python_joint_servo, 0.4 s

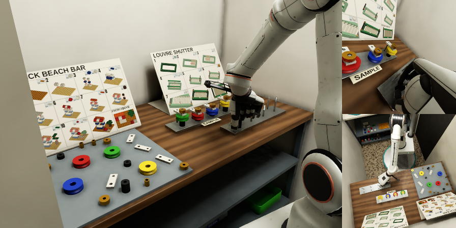R joints 13 13 122 -71 35 89, 583 -207 838, 4 -2 -100, 51 -86 4, 7, tips 24 45 154, 26 84 157, 9 64 89, -15 61 79, -31 60 72. Torso joints 427. Base. Camera -155 471 1330, 81 -41 -41, -45 -89 -1
arm.servo_j([0.225, 0.227, 2.122, -1.241, 0.616, 1.553])
arm.gripper.move(0.007)
arm.move_thumb(0.024, 0.045, 0.154)
arm.move_index(0.026, 0.084, 0.157)
arm.move_middle(0.009, 0.064, 0.089)
arm.move_ring(-0.015, 0.061, 0.079)
arm.move_little(-0.031, 0.060, 0.072)
torso.move(0.427)
base.move(0.000, 0.000, 0.000)

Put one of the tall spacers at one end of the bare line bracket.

arm.servo_j([0.223, 0.230, 2.121, -1.244, 0.618, 1.554])
arm.gripper.move(0.011)
arm.move_thumb(0.024, 0.042, 0.154)
arm.move_index(0.026, 0.087, 0.157)
arm.move_ring(-0.015, 0.062, 0.079)
